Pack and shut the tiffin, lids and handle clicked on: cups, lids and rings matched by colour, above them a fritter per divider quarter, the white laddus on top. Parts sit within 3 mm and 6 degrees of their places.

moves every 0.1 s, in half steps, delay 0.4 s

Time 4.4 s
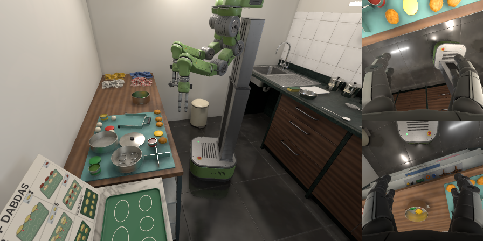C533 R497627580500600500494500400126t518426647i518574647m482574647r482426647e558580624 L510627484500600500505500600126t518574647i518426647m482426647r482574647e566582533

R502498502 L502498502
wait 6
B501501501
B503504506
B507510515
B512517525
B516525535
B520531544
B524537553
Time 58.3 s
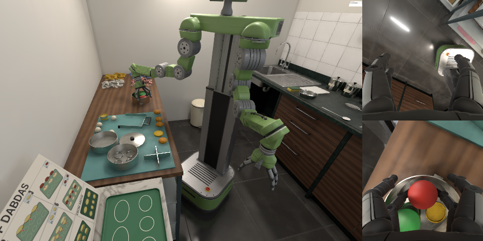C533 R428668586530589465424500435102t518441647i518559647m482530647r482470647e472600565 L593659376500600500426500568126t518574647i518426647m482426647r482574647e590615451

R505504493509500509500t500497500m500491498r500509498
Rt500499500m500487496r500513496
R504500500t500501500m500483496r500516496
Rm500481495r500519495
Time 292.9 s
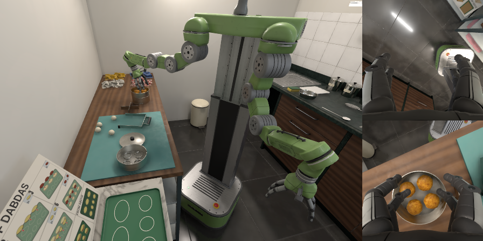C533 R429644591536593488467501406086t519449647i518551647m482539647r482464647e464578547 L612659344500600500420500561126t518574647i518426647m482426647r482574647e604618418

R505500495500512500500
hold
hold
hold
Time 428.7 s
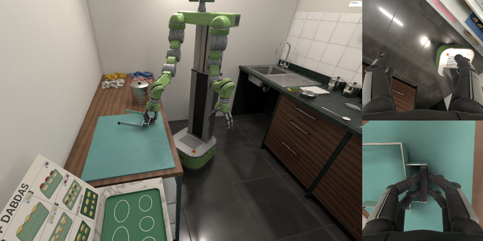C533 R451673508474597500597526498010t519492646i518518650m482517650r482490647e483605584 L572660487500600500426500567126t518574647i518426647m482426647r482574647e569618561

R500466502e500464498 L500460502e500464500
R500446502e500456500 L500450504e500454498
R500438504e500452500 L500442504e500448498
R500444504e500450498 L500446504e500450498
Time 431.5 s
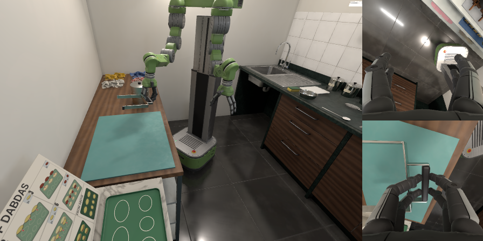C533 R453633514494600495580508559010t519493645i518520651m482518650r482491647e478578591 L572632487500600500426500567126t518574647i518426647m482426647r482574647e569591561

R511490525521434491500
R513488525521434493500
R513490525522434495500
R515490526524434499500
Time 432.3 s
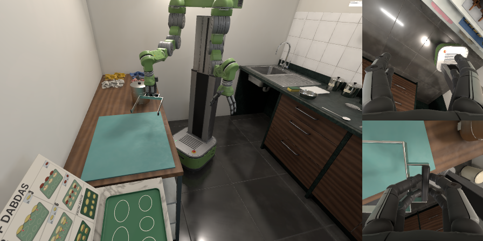C533 R457629524502597524497476597010t519493645i518520651m482518650r482491647e478563582 L572632487500600500426500567126t518574647i518426647m482426647r482574647e569591561

R520494536526438513500
R521494538524438517500e548522530
R521494540523438521500
R521494544521438526500e548540561
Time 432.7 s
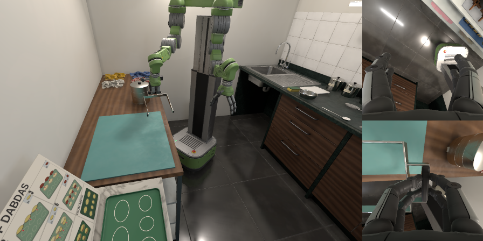C533 R461627531479590539452456576010t519493645i518520651m482518650r482491647e486562582 L572632487500600500426500567126t518574647i518426647m482426647r482574647e569590561

R522494548520440530500
R522498552516442532500
R521498554514444537500
R521498558511446539500
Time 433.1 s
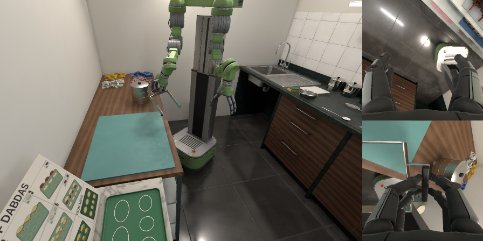C533 R464626538448577537433437539010t519493645i518520651m482518650r482491647e496567592 L572632487500600500426500567126t518574647i518426647m482426647r482574647e569590561

R522498564507450543500
R521498572504452548500
R522498580501458554500
R522498584497466555500
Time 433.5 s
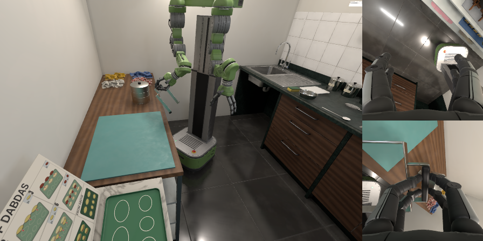C533 R468625547422560519441420509010t519493645i518520651m482518650r482491647e502575613 L572632487500600500426500567126t518574647i518426647m482426647r482574647e569590561

R522498578494478549500
R516498567493488539500t500494502r500498500
R512500549493496527500t499492503r500497500
R508502533496500517500t499491503
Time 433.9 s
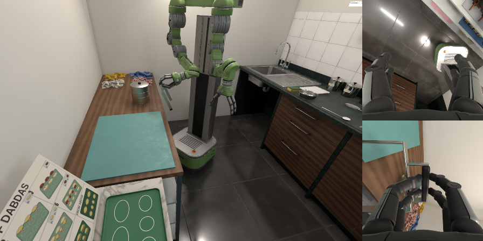C533 R473623563404523487478403492010t519493645i518520651m482518650r482491647e500580635 L572632487500600500426500567126t518574647i518426647m482426647r482574647e569590561

R505502522497502510500t499499501i500488496r500505498
R502500516499502506500t500509498i500492497r500514496
R501500512t500518494i500495498m500492497
R499500508498502502500
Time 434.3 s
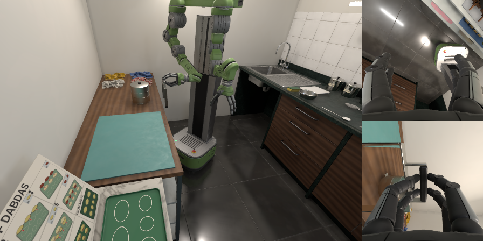C533 R476621573402503479498400495013t518483649i518512649m482512649r482483648e499580640 L572632487500600500426500567126t518574647i518426647m482426647r482574647e569590561

Rt501509496
R500498504t501510495i500489496m500488496r500508498
Rt501512494i500488496m500487495
Rt500515492
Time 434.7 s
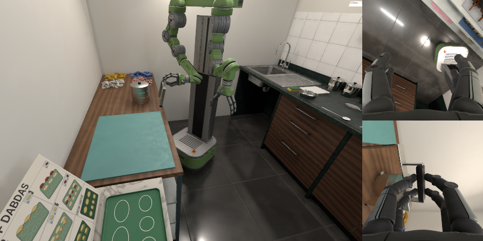C533 R476622575402499480502400496012t518485649i518513649m482512649r482484648e499580640 L572632487500600500426500567126t518574647i518426647m482426647r482574647e569590561

Rt500517492m500488495
Rt499519491r500507498
R500500502
hold
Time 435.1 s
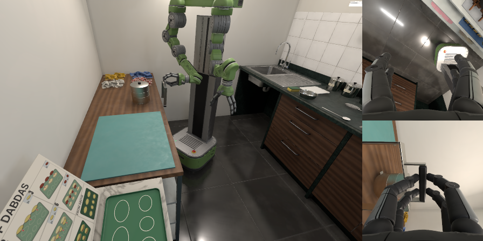C533 R476621576402498480503400496011t519488647i518515650m482513649r482486648e499580639 L572632487500600500426500567126t518574647i518426647m482426647r482574647e569590561

hold
R498500502
hold
hold
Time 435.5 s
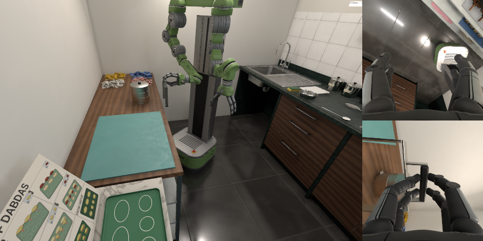C533 R476622576402498480503400496011t519490646i518517650m482514649r482486648e499580639 L572632487500600500426500567126t518574647i518426647m482426647r482574647e569590561

B498496499
B493485496
B485471492
B479460489
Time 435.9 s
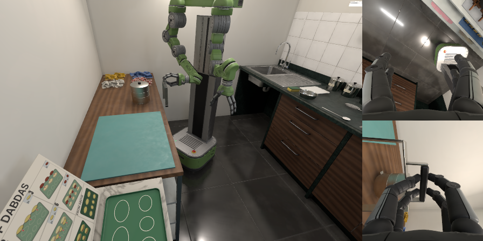C533 R476622576402498480503400496011t519490646i518517650m482514649r482486648e499580639 L572632487500600500426500567126t518574647i518426647m482426647r482574647e569590561

B476455487
B477457488
R502498502 B482466491
B491482495
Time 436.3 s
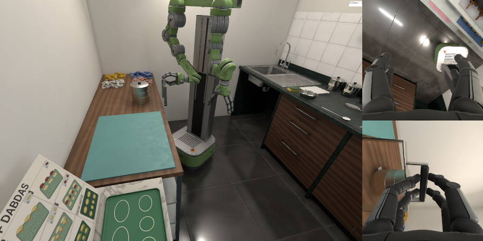C533 R470622590401498483503400496011t519490646i518517650m482514649r482486648e495580652 L563632499500600501428500569126t518574647i518426647m482426647r482574647e564590572

hold
hold
hold
hold
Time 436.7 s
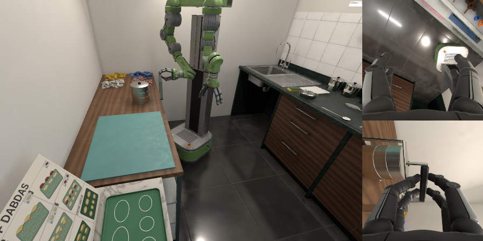C533 R464621608401498485502400497011t519490646i518517650m482514649r482486648e491580668 L555630515500600499429501571126t518574647i518426647m482426647r482574647e556590586

hold
hold
hold
hold
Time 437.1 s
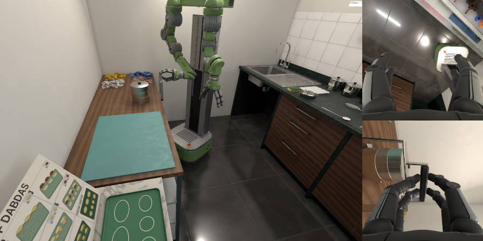C533 R465622603401498485503400496011t519490646i518517650m482514649r482486648e491580667 L556633510500600501429499570126t518574647i518426647m482426647r482574647e557590585

hold
hold
hold
hold
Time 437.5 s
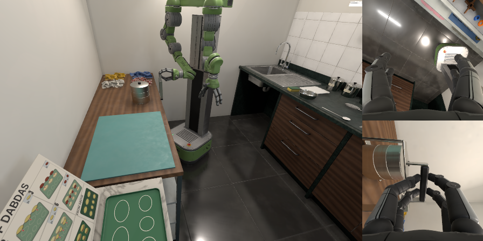C533 R464622606401498485502400497011t519490646i518517650m482514649r482486648e491580667 L555631513500600500429500571126t518574647i518426647m482426647r482574647e557590586

hold
hold
hold
R477502497502500502500t500500501
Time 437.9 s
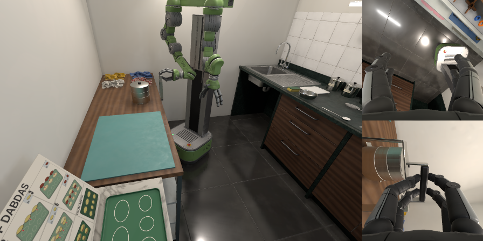C533 R465622604401498485503400496011t519490646i518517650m482514649r482486648e491580667 L556632511500600500429500571126t518574647i518426647m482426647r482574647e557590586

R453504494502498502500i500491497m500492497r500504499
R441506493504498502500t500501500i500492498
R443506495504498502500t500505498i500496499m500494498
R455504497t500506497
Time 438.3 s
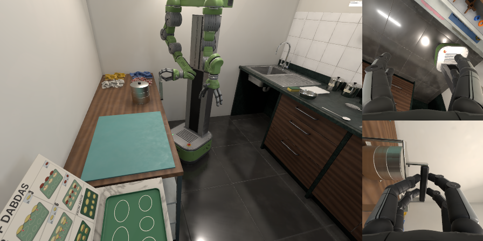C533 R462622604401498485503400495012t519488647i518516650m482514649r482486648e490581668 L556632512500600500429500571126t518574647i518426647m482426647r482574647e557590586

R469500498502498502500
R482500498
R490500499
R494500501
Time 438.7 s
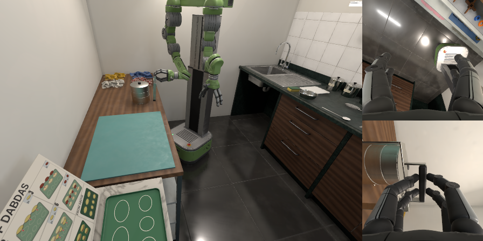C533 R452623603401497484504400493012t519487648i518515650m482513649r482485648e488583671 L556632512500600500429500571126t518574647i518426647m482426647r482574647e557590586

R496500502
hold
hold
R500498502
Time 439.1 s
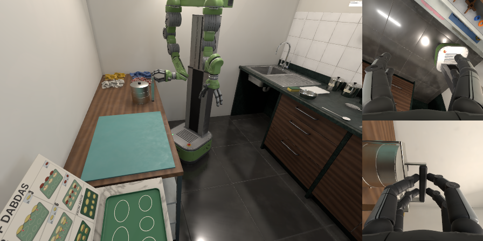C533 R449623602401497484505400492012t519487647i518515650m482514649r482485648e487583672 L556632512500600500429500571126t518574647i518426647m482426647r482574647e557590586

hold
R496498502
R482502498
R463504492498498498500
R440504489497498494500
